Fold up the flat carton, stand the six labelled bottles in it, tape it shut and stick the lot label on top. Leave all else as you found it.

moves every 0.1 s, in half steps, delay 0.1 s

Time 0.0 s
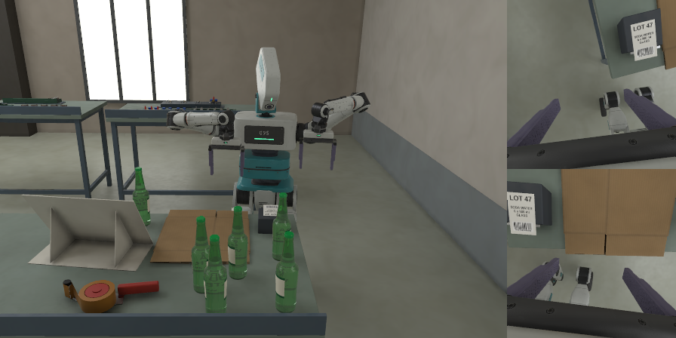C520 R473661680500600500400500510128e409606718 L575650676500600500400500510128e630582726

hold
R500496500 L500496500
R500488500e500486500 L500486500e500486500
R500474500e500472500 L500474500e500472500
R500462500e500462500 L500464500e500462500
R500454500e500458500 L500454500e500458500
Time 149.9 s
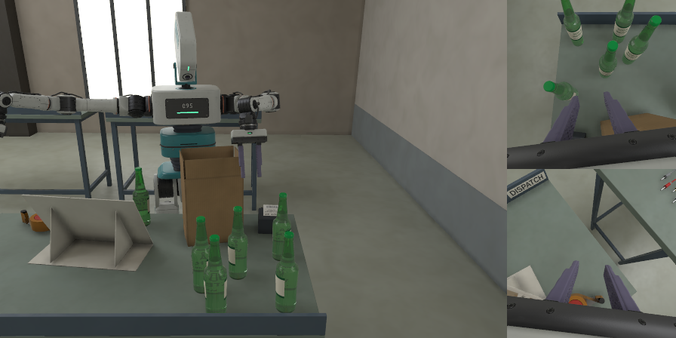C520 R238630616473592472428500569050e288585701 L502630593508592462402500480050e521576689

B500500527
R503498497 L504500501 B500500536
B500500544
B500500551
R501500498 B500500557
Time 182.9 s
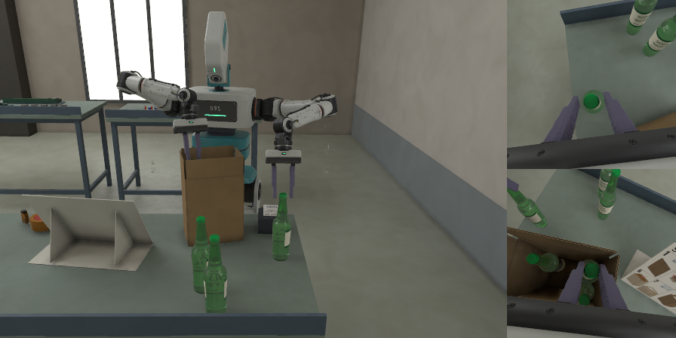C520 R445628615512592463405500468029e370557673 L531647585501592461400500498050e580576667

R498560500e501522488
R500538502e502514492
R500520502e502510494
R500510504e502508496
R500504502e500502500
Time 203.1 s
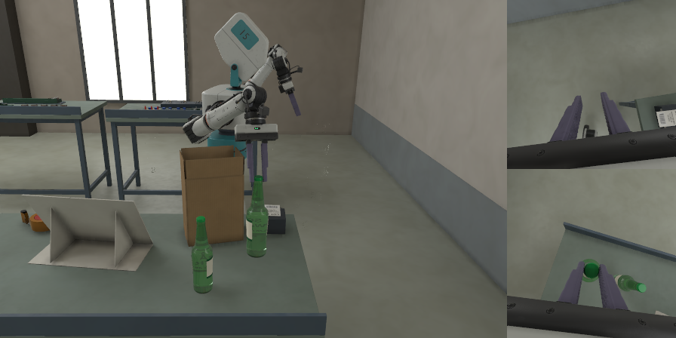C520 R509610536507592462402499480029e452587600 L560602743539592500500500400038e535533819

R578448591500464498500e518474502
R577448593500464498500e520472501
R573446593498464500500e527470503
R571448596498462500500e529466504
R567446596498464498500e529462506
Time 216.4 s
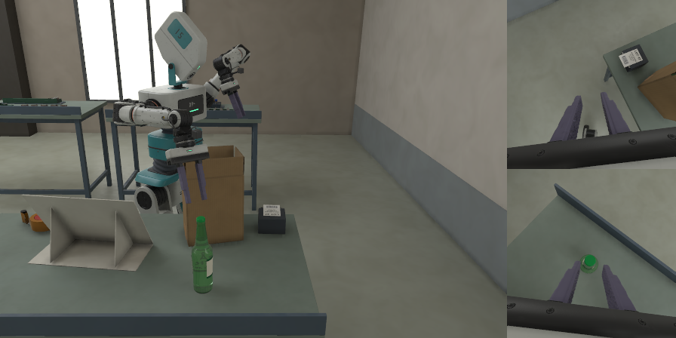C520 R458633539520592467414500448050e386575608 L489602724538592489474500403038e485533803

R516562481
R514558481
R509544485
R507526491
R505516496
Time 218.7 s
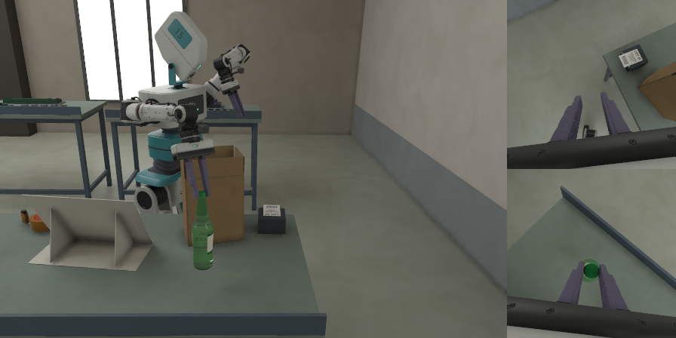C520 R463621543521593469418500443029e389571610 L489602723537592490474500403038e485533803

R511396575499488498500e474458511
R512398577499486498500e481460512
R512398577499486498500e488464513
R511396575498486496500e493462516
R509396576499486498500e499460520
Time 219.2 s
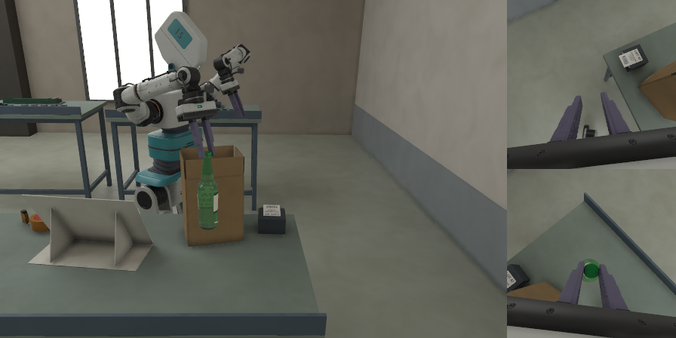C520 R466596561525592471425499434029e386562612 L489602724537592490474500403038e485533803

R508396577499486498500e505456522
R508398577499486498500e508456525
R505398576499486498500e509458529
R502400579499486498500e510456530
R499402582499484498500e509456533
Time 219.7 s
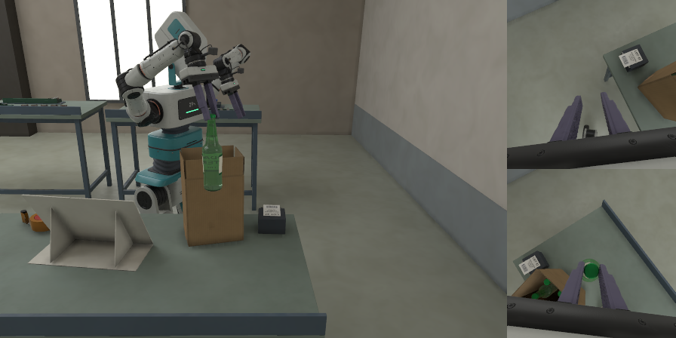C520 R468570582529592475434500424029e388550618 L489602724538592490474500403038e485533803

R495408588499484498500e505460535
R489418595497486499500e498464533
R483436602497488499500e486470525
R476458609499488498500e474478515
R472482615499490498500e467488505
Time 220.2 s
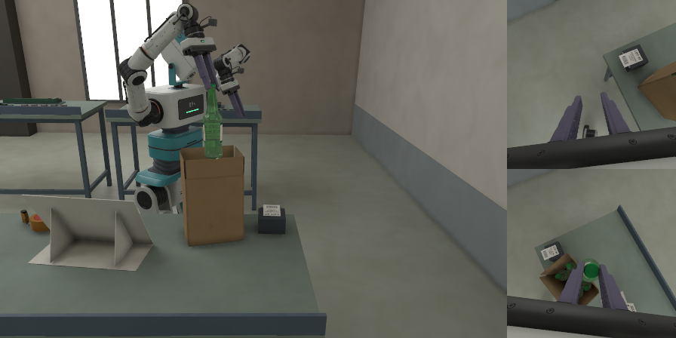C520 R464549611533592479446500416029e388538627 L489602724537592490474500403038e485533803

R470502616500494500500e468496500
R473506602500496500500e477494503
R481496579500496500500e489490511
R490490549e498490512
Re500494506
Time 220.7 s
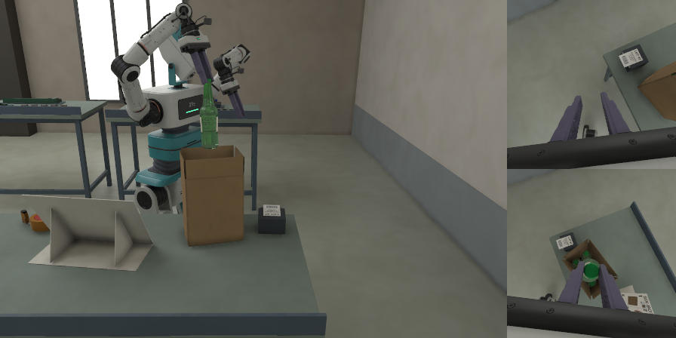C520 R459549635534592480450500413029e383537628 L489602724537592490474500403038e485533803

R501496502500500500500
hold
hold
hold
R498514501499502498500
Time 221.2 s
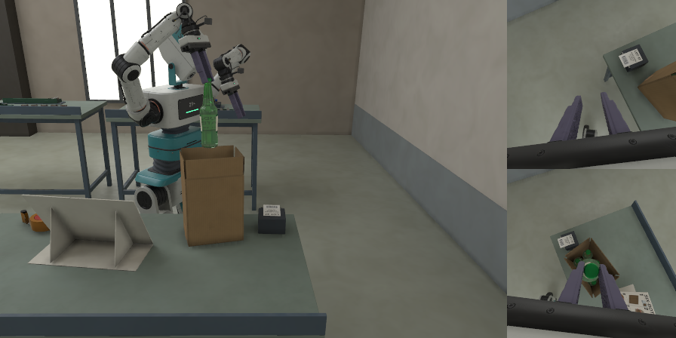C520 R459549636533592481450500413029e383536629 L489602724538592490474500403038e485533803

R498538501499506498500
R497562499500510500500
R500580500501514502500e483528474
R499590503501516502500e484528476
R496592502501518502500e487528479
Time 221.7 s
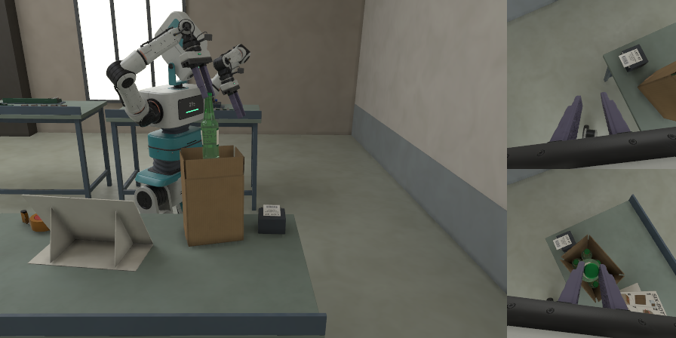C520 R459568636533592477441500419029e379543622 L489602724537592489474500403038e485533803

R496596502501522502500e494526481
R497598503501528502500e502522484
R497598503501530502500e508516488
R496596506501530502500e511514491
R494594507501528502500e517512493
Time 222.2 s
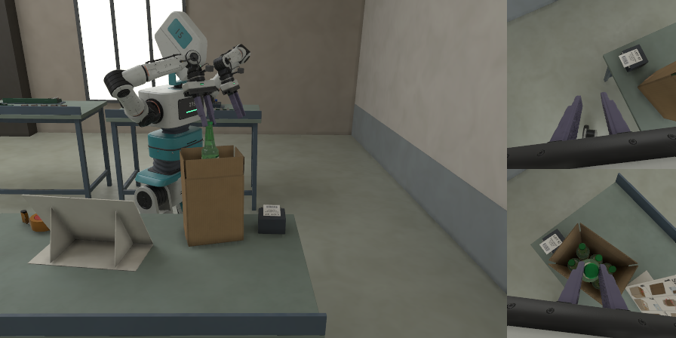C520 R459594636527592470424501434029e378549618 L489601724537592489474500403038e485533803

R495590509501524502500e522510495
R496588506501518502500e521512494
R498588505501512502500e522518491
R497586503501510502500e525520492
R497586503501510502500e530520494
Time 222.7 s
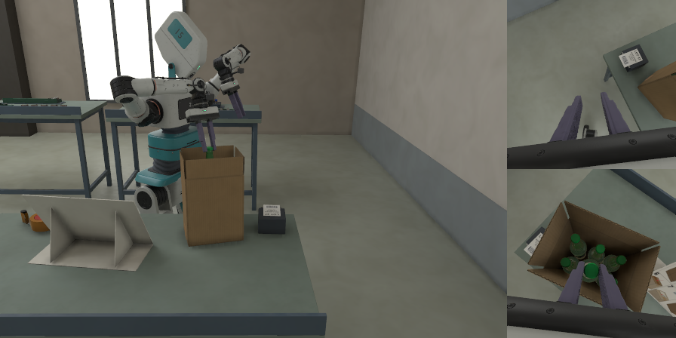C520 R458624637520592466413501450029e385555615 L489602724538592490474500403038e485533803

R497586503501508502500e532522493
R495582504501508502500e533522495
R497560503e527518498
R497540503e520512501
R499524503
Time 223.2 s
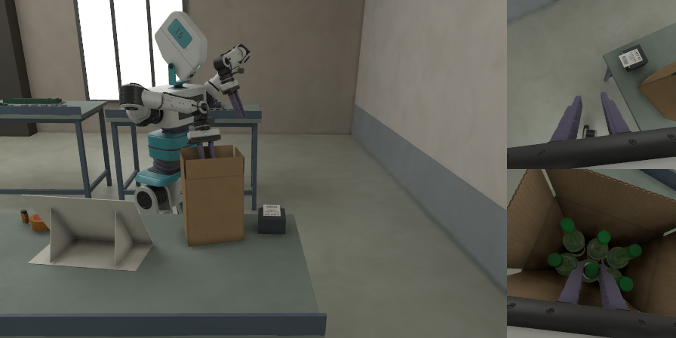C520 R458643637518592466411501455029e390560613 L489602724538592490474500403038e485533803

R497514503
hold
hold
R501496502500500500500
hold
R499496503
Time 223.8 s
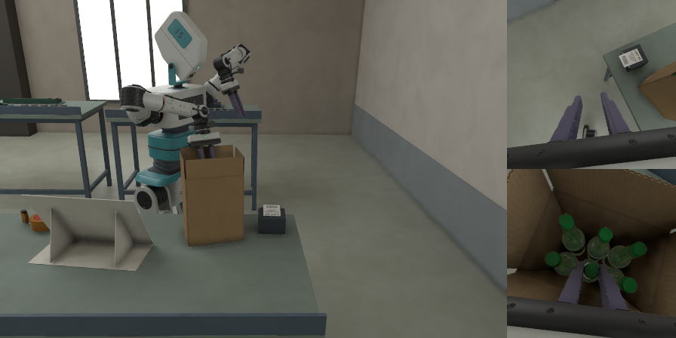C520 R458646637518593467411501455029e392562613 L489602724538592490474500403038e485533803

hold
R499500503500500500510 L501500502500500500540
R499500503500500500509 L500500500500500500540
L500500500500500500540
L500500500500500500540
L501500502500500500529
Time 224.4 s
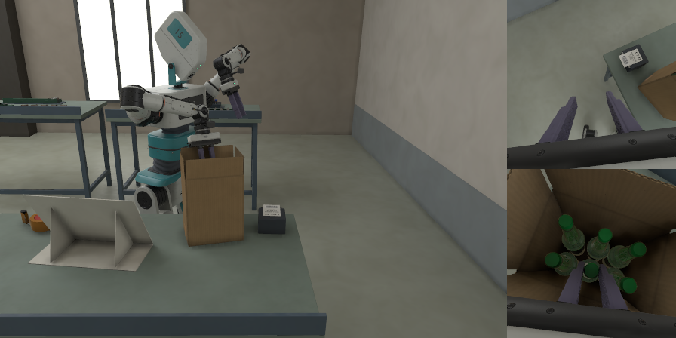C520 R458646637518593467410501456038e391562613 L489602724538592490474500403078e485533803

hold
hold
hold
R499498503
R496480502494498502500 L507498506499510503500
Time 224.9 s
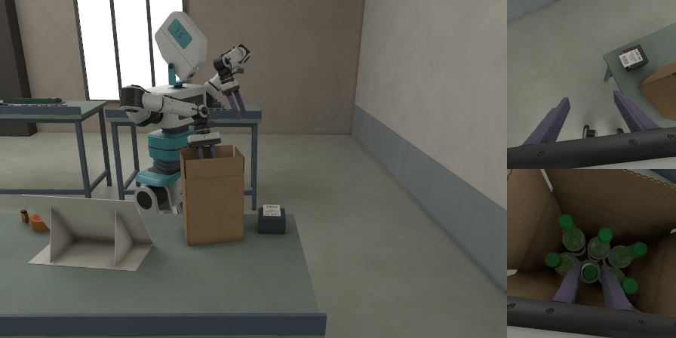C520 R458646637518593467410502456038e391562613 L489602724538592490474500403088e485533803

R496454502 L514498514496524506500
R498420505496500502500 L524496521496542510500
R500390504498500501500e473460513 L531494524495556515500
R502378504500494500500e470458517 L537496522492562516500
R506382509503484501500e472466516 L536502520492566516500
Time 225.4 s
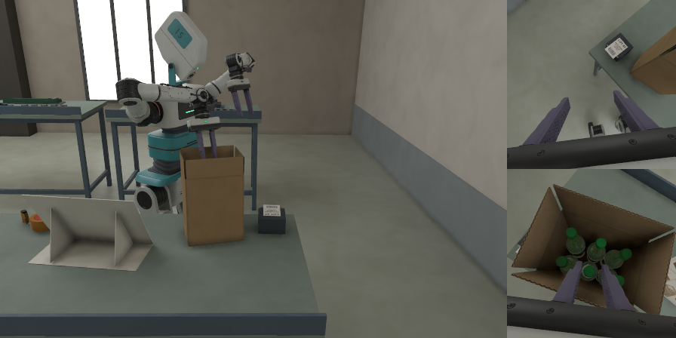C520 R458626638518592466411501455038e388556615 L495600728522594475442492419088e491544816

R520410528507464501500 L536506520491568515500
R537444549511440500500 L536510520490566513500
R546472559513428499500 L538516523489566511500e511552526
R544486560515426500500 L540520529487568510500e509542516
R539490558515428500500 L544522538487568510500
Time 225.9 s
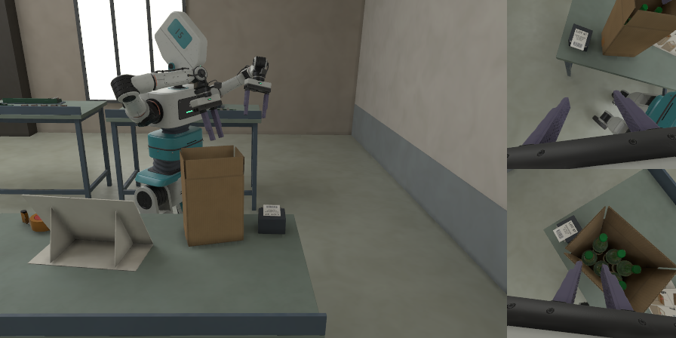C520 R466608649530594486442507419038e384553616 L505603734488592462408475470088e496564829

R535492553516428498500 L546526550486566508500
R528494547516426496500e513526488 L552528563484564509500
R522494543515426494500e515526489 L555526577484562509500
R517492543517428493500e525528492 L547520572486552508500
R516494539517428493500e533528495 L535514553491538506500
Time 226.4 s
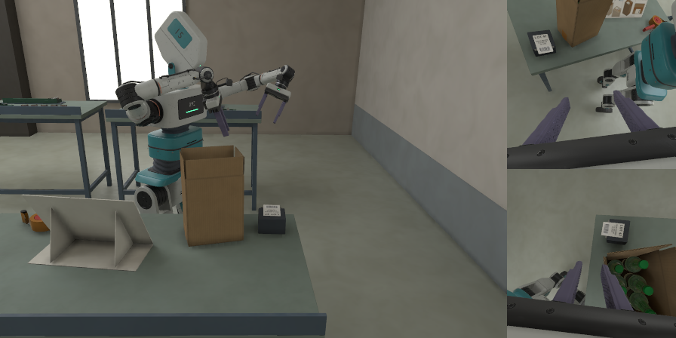C520 R475605664529592526514523404038e391561613 L520610753454582466413466535088e501575828

R518494544517428493500e546524501 L518506529496520502500
R520494554518428491500e561522507
R531496571518428491500e584522520 L501500502
R544500586516430491500e604518537 L500502500502500499500
R544502581514444492500e598514544
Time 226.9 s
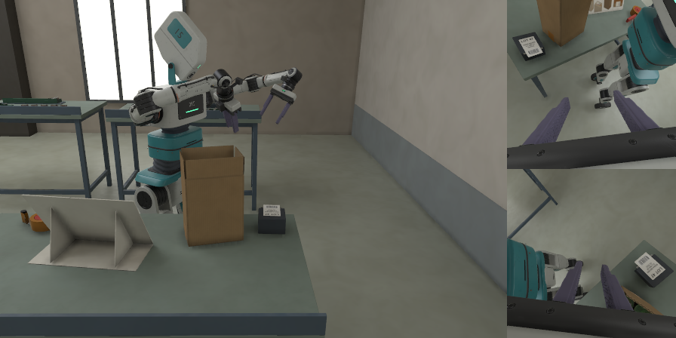C520 R483604681507584554572533439038e411567617 L523611756450581469417466543088e502576826

R535500564510460494500e572510540
R518498534505478496500
R506500510
hold
hold
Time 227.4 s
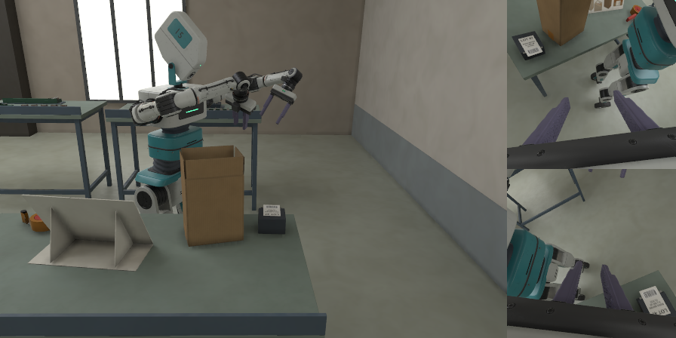C520 R488604690498581558584533457038e422568623 L523611756450581469417466543088e502575826

hold
hold
hold
R499500498
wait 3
B500500496
B500500487
B501500476
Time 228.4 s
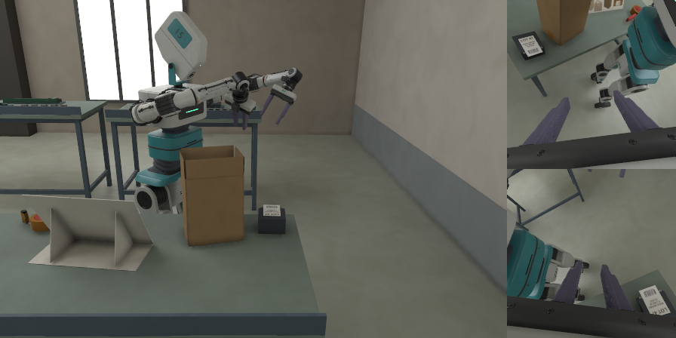C520 R488604689499581558583533456038e421568623 L523611756450581469417466544088e502575825

B501500465
R500502496 L500500496 B501500455
B501500447
B501500439
B501500433
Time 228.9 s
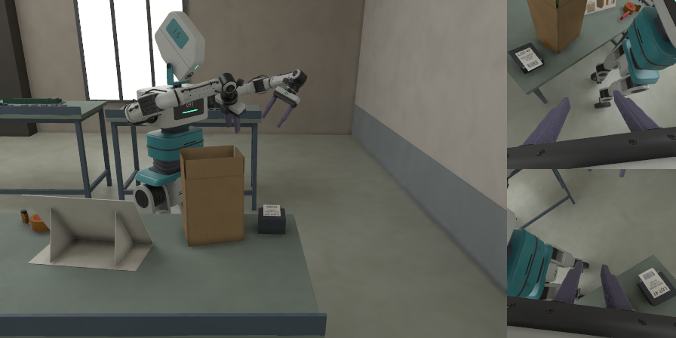C520 R479605676507581558576533444038e404569620 L524611737446581477424466555088e514575809

B501500428
B502500425
B502500423
B502500423
B501500424
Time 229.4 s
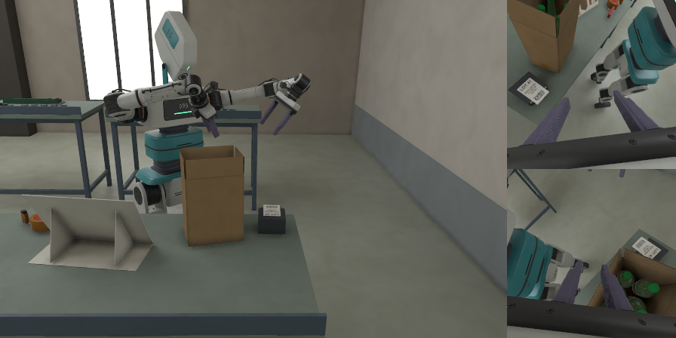C520 R456605653525581553555533424038e363569624 L516611697442581494445465576088e529575765

R499498502 L500498500 B501500427
B502500431
L500500500 B502500437
B501499444
B501499453
